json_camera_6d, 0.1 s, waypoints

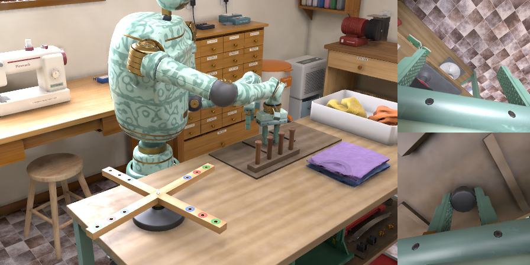R 281 30 1760, 1 92 39, -96 12 -27, 34. L 248 -49 2177, 0 92 40, 26 -38 89, 110. Base. Camera 1552, 0 -92 -40
{"right": {"position": [0.281, 0.030, 1.760], "rotation": [0.294, 0.370, -0.881, -0.956, 0.125, -0.267], "gripper": 0.034}, "left": {"position": [0.248, -0.049, 2.177], "rotation": [-0.966, -0.099, 0.240, 0.259, -0.383, 0.887], "gripper": 0.110}, "base": [0.000, 0.000, 0.000]}

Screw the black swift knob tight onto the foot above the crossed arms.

{"right": {"position": [0.280, 0.012, 1.751], "rotation": [0.294, 0.369, -0.882, -0.956, 0.126, -0.266], "gripper": 0.024}, "left": {"position": [0.248, -0.049, 2.176], "rotation": [-0.966, -0.098, 0.240, 0.259, -0.383, 0.887], "gripper": 0.110}, "base": [0.000, 0.000, 0.001]}
